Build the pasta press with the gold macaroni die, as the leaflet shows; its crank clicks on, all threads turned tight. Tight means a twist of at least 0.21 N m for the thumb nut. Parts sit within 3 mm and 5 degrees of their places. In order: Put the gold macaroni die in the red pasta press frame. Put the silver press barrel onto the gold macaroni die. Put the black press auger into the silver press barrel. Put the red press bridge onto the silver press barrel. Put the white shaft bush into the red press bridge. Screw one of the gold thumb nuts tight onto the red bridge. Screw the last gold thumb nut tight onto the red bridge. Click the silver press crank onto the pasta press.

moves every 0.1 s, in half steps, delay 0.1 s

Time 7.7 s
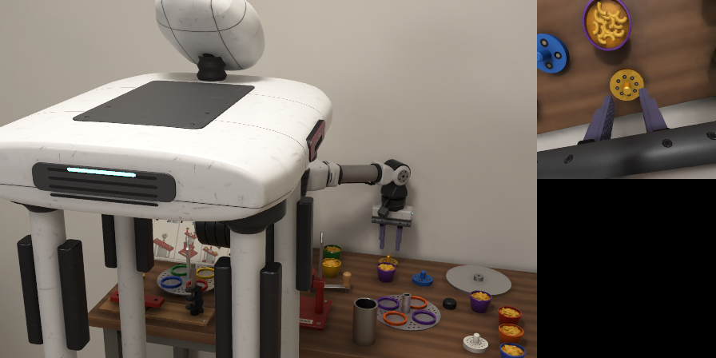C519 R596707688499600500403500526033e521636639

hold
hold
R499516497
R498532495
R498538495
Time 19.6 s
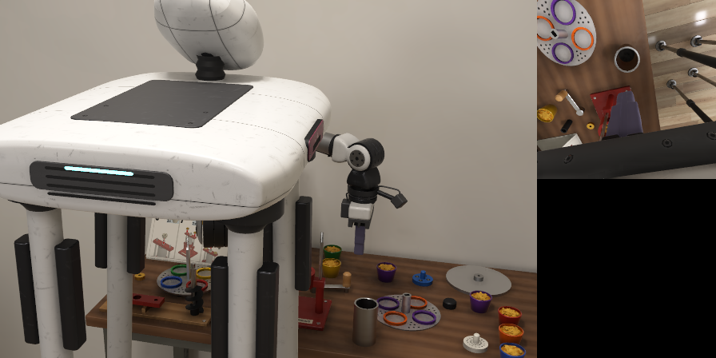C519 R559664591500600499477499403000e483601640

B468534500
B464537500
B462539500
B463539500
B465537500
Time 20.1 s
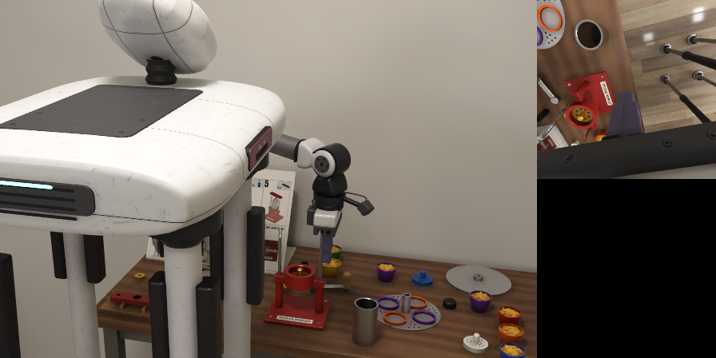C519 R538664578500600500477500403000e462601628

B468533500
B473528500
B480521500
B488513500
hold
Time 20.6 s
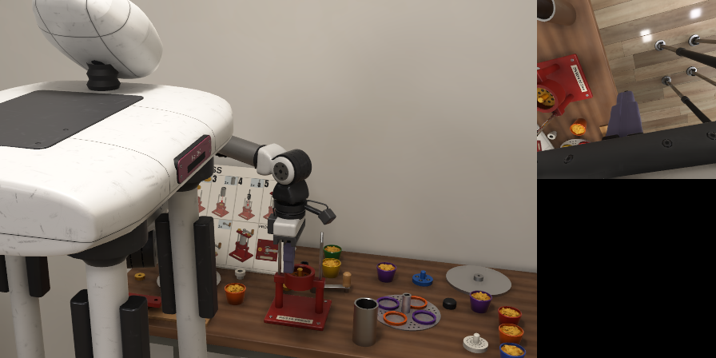C519 R518663566500600500477500403000e443601616

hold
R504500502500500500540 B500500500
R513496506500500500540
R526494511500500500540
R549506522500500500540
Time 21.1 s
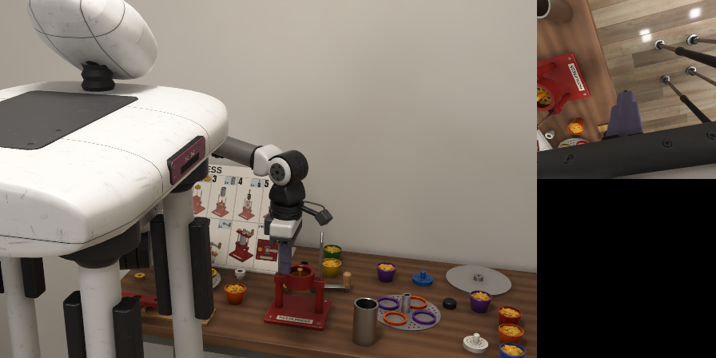C519 R518663566500600500477500403000e442601615

R572520534500500500540
R587530541500500500540
R594536544500500500540
R600542546501500498538
R602544547
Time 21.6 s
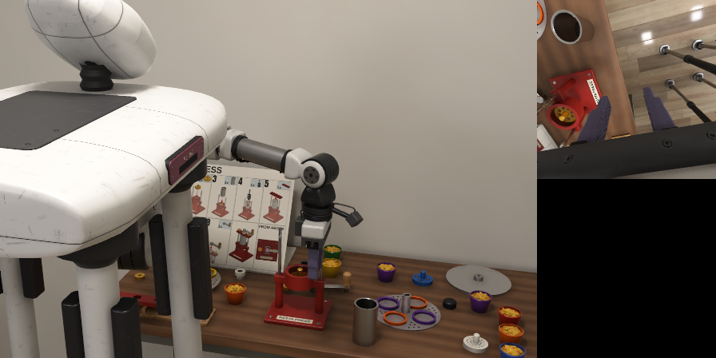C519 R536669575499600499477499403052e456605615

R598548546
R592554543
R578558537
R561558529
R538548517
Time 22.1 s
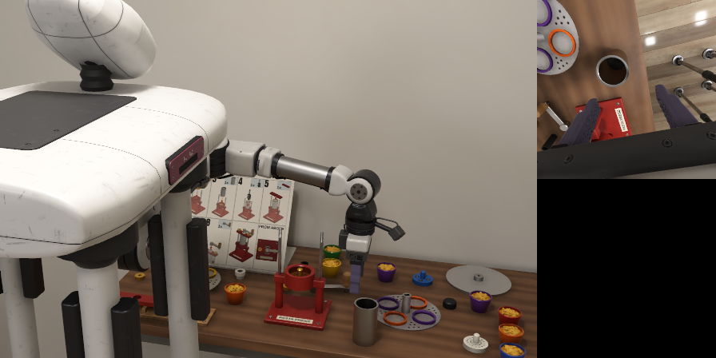C519 R560682586499600499477499403076e474614612

R520536509
R507520503
hold
hold
hold
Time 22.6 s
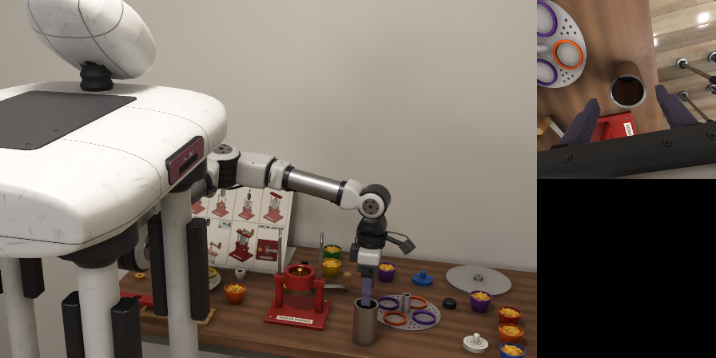C519 R566690589500600500477500403076e479619611

R498514499
R496530498
R496544498
R498548499
R500546500
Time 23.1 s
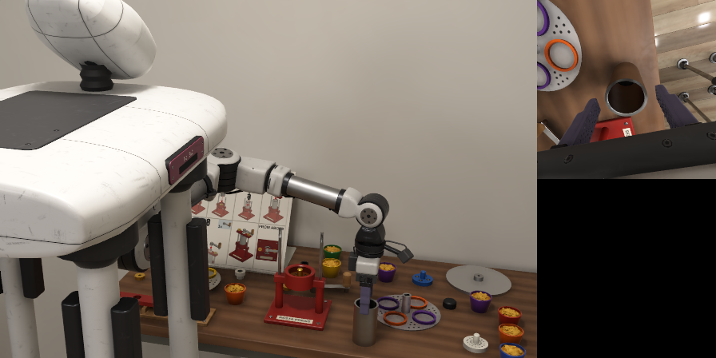C519 R565697588500600500477500403076e479622611

R500538500500500500460
R500522500500500500460
R500508500500500500460
R500502500
R500502500500500500460
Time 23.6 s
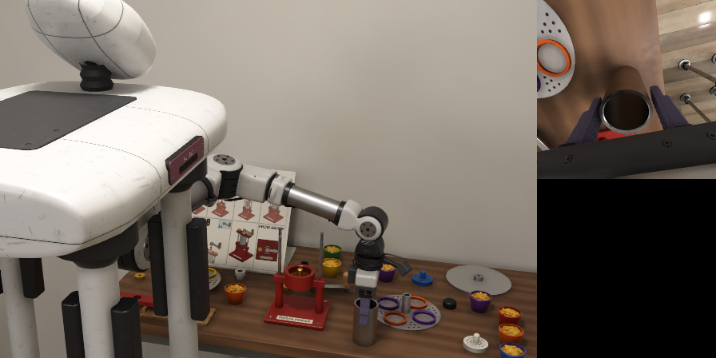C519 R565703588500600500477500403056e480626611

R501500498500500500490
R501500498500500500490
R500500500500500500490
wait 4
R500480500
R500454500
R499418502
R497388503
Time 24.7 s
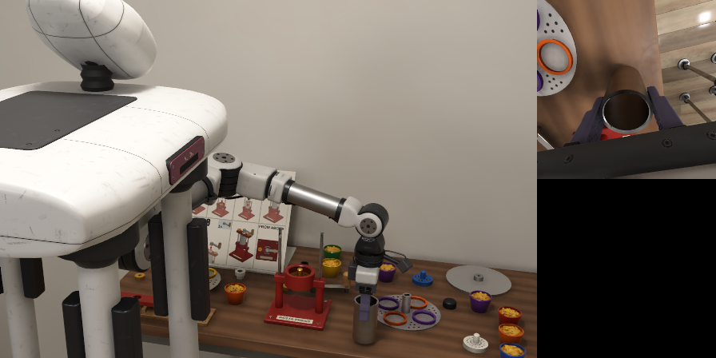C519 R565700588500600500477500403055e480624611

R490372509
R483368514
R476370520
R466374527
R453382536
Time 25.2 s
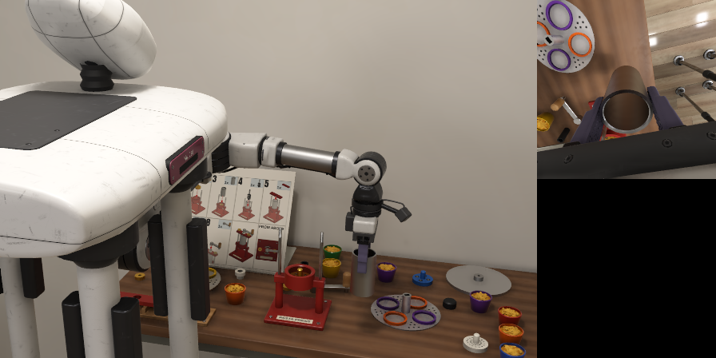C519 R562668591500600500477500403055e474608611

R442390547
R431404557
R421418565
R412438570
R409460571e413498509
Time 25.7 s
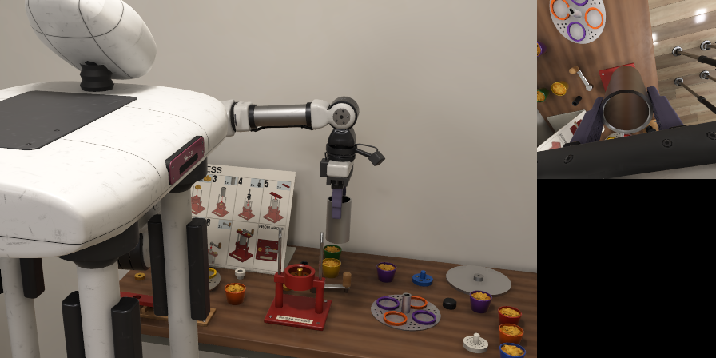C519 R546642604500600500477500403055e457596612

R420494561
R440530548
R466572528502502501500
R485600513
R497610503500500500500
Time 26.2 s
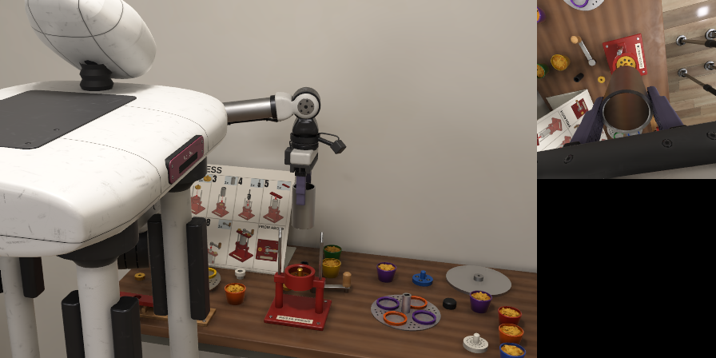C519 R528644618500600500477500403055e439600615

R498602499
R498578499
R498550499
R501520498
R501504498
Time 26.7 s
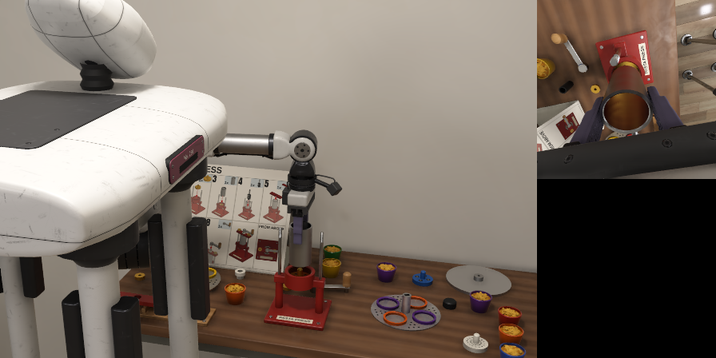C519 R527668619500600500477500403055e437611618

hold
hold
R500508500
R499520502
R500524500
R500520500
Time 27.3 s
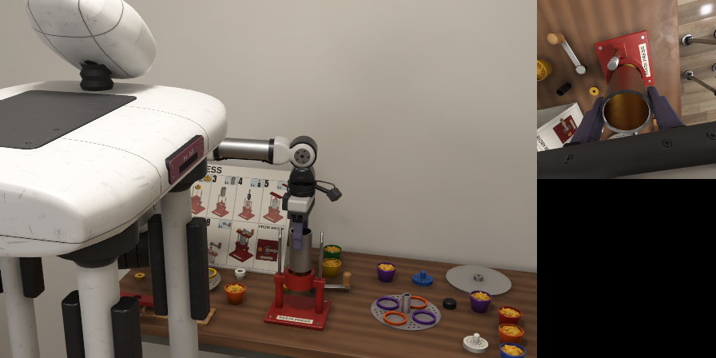C519 R527672619500600500477500403055e437612618

R498520499
R498518499
R500512500
hold
hold
